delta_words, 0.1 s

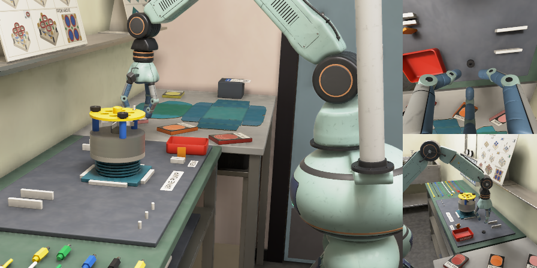R -163 348 1627, -1 100 0, -70 -1 71, 38, tips 0 -27 147, 23 13 146, -23 13 147. Base. Camera 465, 1 24 97, 100 -3 0

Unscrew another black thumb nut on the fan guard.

R up 39 near 11 cw 16 close 1t500500500i500500500m500500500 B500500500
